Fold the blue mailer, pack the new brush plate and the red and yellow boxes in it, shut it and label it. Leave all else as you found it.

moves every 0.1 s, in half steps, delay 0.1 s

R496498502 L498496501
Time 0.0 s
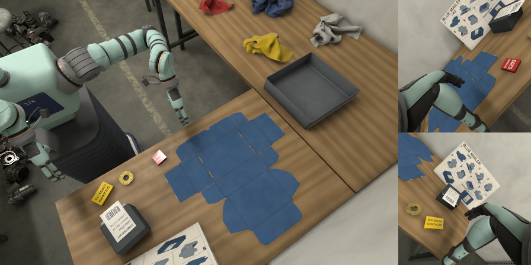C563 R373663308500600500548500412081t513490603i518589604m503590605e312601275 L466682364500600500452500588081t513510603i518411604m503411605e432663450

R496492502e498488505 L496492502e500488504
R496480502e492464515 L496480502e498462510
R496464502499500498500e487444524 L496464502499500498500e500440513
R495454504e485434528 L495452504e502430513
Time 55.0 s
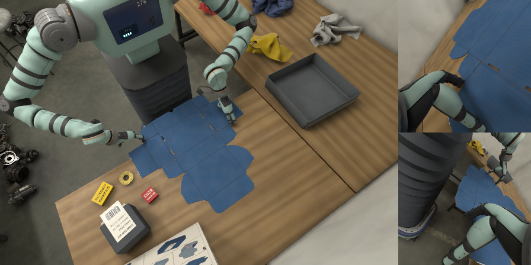C563 R410714349488599503594510532081t513489603i518586605m504589605e327651360 L512713379501599512447490584081t512510603i518411604m503410605e536662459

Ri500503499
hold
R502498504 Li500501500
hold
Ri500503499
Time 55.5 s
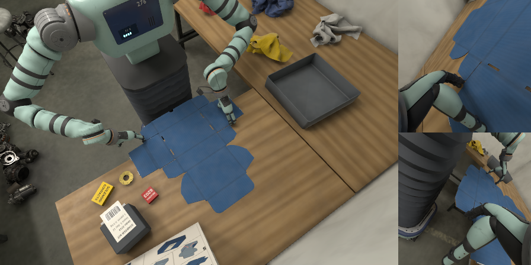C563 R410714349488599503594510532081t513489603i518587605m503589605e327651360 L512713379501599512447490584081t512511603i518411604m504410605e536662459

Li500501500
Ri500504499
Li500503501
Ri500504499 Li500505502m500501501
Li500507502
Ri500504498
Li501506502
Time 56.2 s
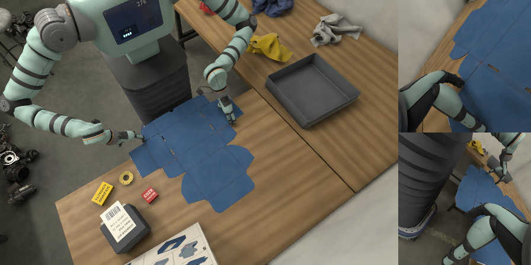C563 R410714349488599503594510532081t513489603i518588605m503589605e327651360 L512713379501599512447490584081t512511603i517414605m504411606e536662459

Ri500505498 Li501506502
Li501507501
Li501507501m500500499
Li502506501
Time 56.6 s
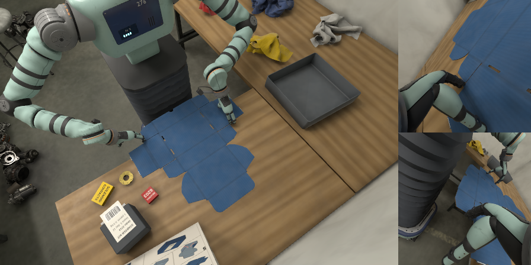C563 R410714349488599503594510532081t513489603i518588604m503589605e327651360 L513713379501599512447491584081t512510603i516418606m504411606e537662459

Li502506501
Li502506502m500499500
Ri501505498
Li501504501
Ri500503498
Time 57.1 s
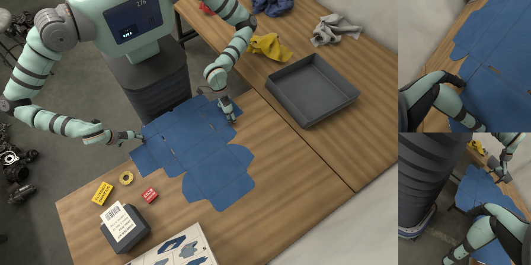C563 R410714349488599503594510532081t513489603i518589604m503589605e327651360 L512713379501599512447491584081t512510603i518421607m504410605e537662459

R501494502i500502499m500501500 L499498503i501502500
R499480503i500501500e496496502 L503472501500500504500
R497464504i500497501 L505440497496500506500i501501500
R497458508i500498501 L512440488488496512500i500493499
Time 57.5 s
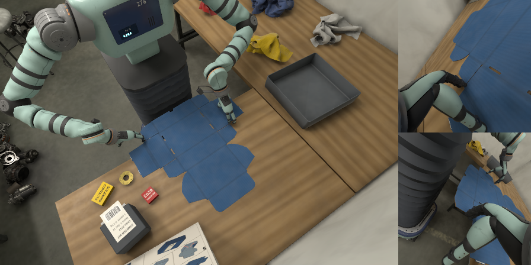C563 R410712349488599503594510532081t513489603i518590603m503590605e326650360 L513709379499599511447490584081t513510603i518422607m504410605e538660460

R503460510499500498500i500500501 L521462479481492520500i499490498
R520470517496496495500 L525480474477492525500i499491498e515482522
R541484529492494493500m500499500 L527488473476492523500
R557494539491492491500 L527494473476492523500
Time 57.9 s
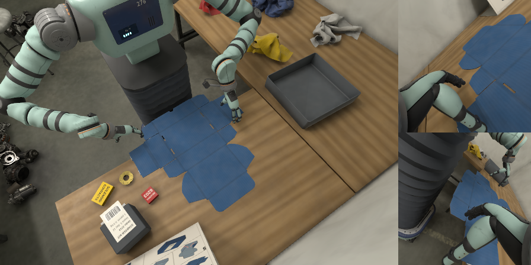C563 R413705352490600501594509533081t513489603i518589604m503590605e327649358 L517701373484599496444494583081t513510603i518413605m504410605e541656464

R567496545490492489500 L525496474474492524500
R572498547489492487500e546562513 L525496474474492524500
R573500549488490486500 L525496474474492524500
R571500550487490486500 L524496472475492526500
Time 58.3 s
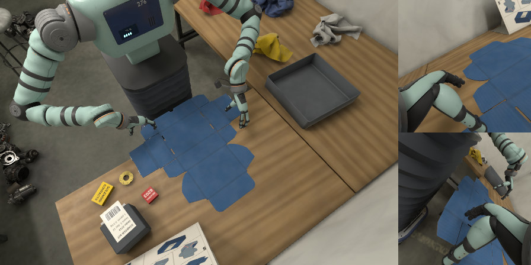C563 R428705361499600492592504539081t513489603i518589604m503589605e338662360 L522701366466591477440498580081t513510603i518412605m504410605e541657468

R569498546487492486500 L523498473477492525500
R562500541489492487500 L523496473476490523500
R551504535493492490500e545538523 L523496473474490524500
R537510526494494492500 L522498472474492524500
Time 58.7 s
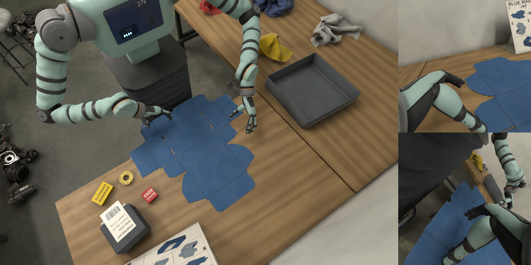C563 R444706370509598484589500545081t513489603i518589604m503589605e349672364 L527700359452577458435500576081t513510603i518412605m504410605e539659469

R525516519 L522498472476492523500
R512520512498498496500 L522498472476492523500
R504522503 L522498472477492525500
R500522500499500498500 L520498472475492526500
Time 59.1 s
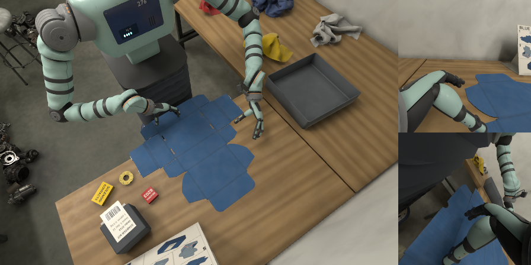C563 R449710374512598482588498547081t513489603i518589604m503589605e352675367 L532700352442558443430501572081t513510603i518412605m504410605e540658465

R498520501 L522498472474490524500
R498516501 L523500471476490523500
R499514498 L523502469476490523500
R499514498 L517516467482492518500
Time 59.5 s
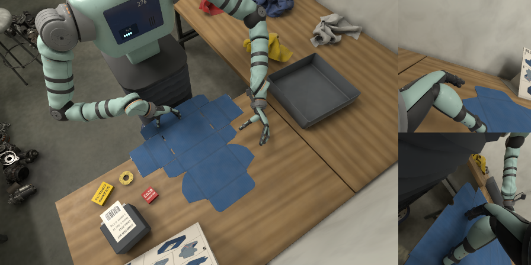C563 R449715373512597481588498547081t513489603i518589604m503589605e352676369 L537700345438534430425501567081t513510603i518412605m504410605e544650453

R499514498 L504534467490496512500
R500508500 L498526477495498504500
R498502501 L497508490
L498500501
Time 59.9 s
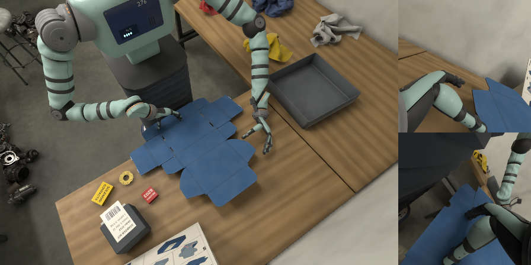C563 R450717373513597481588497547081t513489603i518589604m504589605e352676369 L539705339437524426424500565081t513510603i518412605m504410605e541653444

L497498504500500500500
hold
hold
Rm500500501 L476504487496508502500
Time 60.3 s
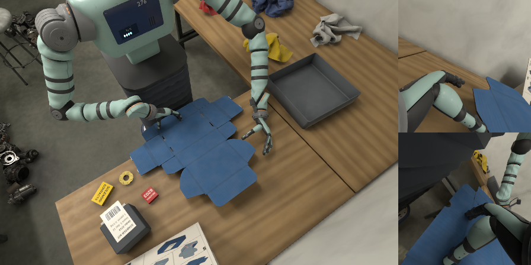C563 R449717373513597481588497547081t513489603i518589604m503590605e352676369 L539705339437524426424500565081t513510603i518412605m504410605e541653444

L455512475495518504500
L450514471495520504500
L453514472495518504500
L460510477497516504500
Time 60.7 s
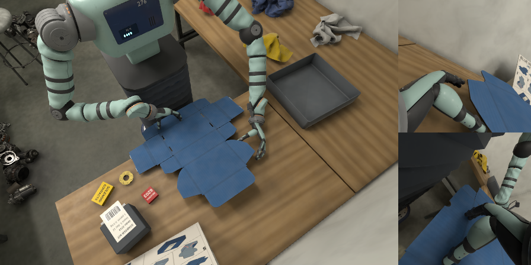C563 R449717373513597481588497547081t513489603i518589604m503590606e352676369 L530708334428520433432500573081t512511603i518412605m504410605e535654432

Rm500499500 L468506485497512504500
L483502493498506501500
hold
hold
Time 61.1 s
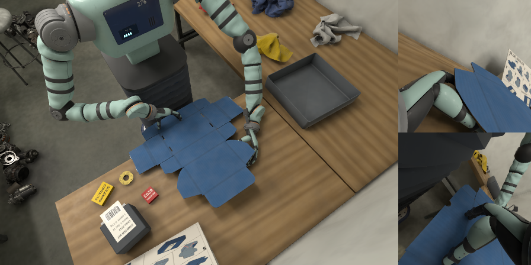C563 R449717373513597481588497547081t513489603i518589604m504591605e352676369 L524710331423517439438500578081t512511603i518412605m504410605e531655428

R505486493487504495500m500498500
R509472482475508490500
R510470480471510487500
R512474479471510487500m500501500
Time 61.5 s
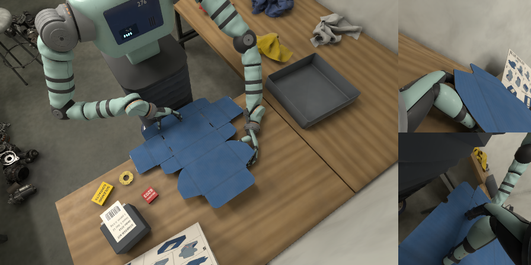C563 R451714370517594469590498544081t513489603i518589604m504589605e351678373 L524710331423518439438500578081t512511603i518412605m504410605e531655428

R513482476471510487500m500501500 Lt501500500
R515490472471510485500
R517496472469508486500
R518498469470508488500
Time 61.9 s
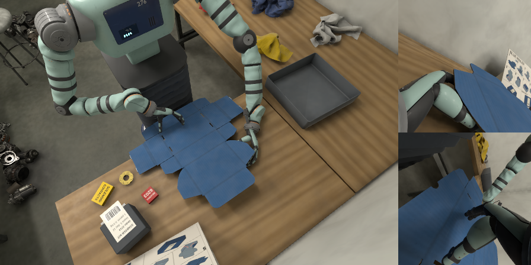C563 R454710363522583448593498537081t513489603i518589604m504590605e352680380 L524710331423518439438500578081t513510603i518412605m504410605e531655428

R518500469471510487500
R517500472473510486500
R514506478477508489500
R510512484483504493500
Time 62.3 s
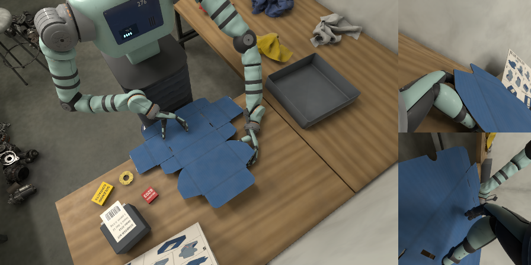C563 R459711356525568431595497531081t513489603i518589604m504590605e354683386 L524710331423518439438500578081t513510603i518412605m504410605e531655428

R503516492491502495500
R498518501
R497520504
R498520501
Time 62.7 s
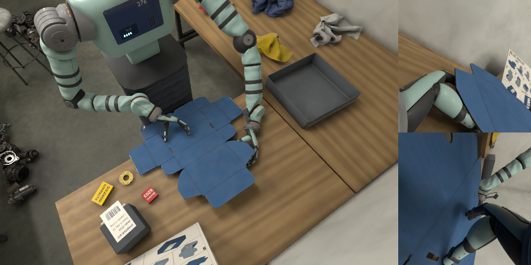C563 R460714354526563427595495530081t512489603i515589604m504590605e355684389 L524710331423518439438500578081t512510603i518412605m504410605e531655428

R498516501 Lt501500499
Rt505501501i505500501 Lt502500499
Rt507501501i507499501 Lt503500499
Rt509501501 Lt504500500
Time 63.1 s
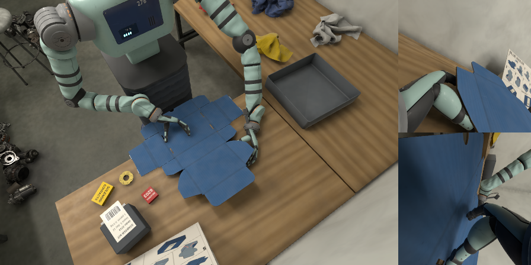C563 R460715355526562426595495530081t507489602i513589604m503590605e355684389 L524710331423517439438501578081t510509603i518412605m504410605e531655428

Rt510501501i508499501 Lt505499501
Rt511502502i508499501 Lt505498501
Rt512502502i509499501 Lt506497501
Ri508499501 L497496499t506497501
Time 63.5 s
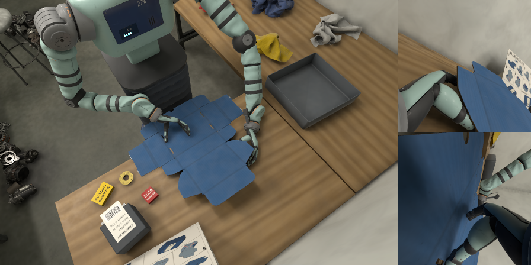C563 R460715354526562426595495530081t508489602i514589604m503590605e355684389 L524710331423517439438501578081t512507603i518412605m504410605e531655428

R497512499t513503502 L491490504501502502500t506497501
R497518499t513503502i508499501 L482478513501504502500t505499500
R497518499t514504502i509500501 L470470521502508499500
R497518499t516504502 L459470529502512499500
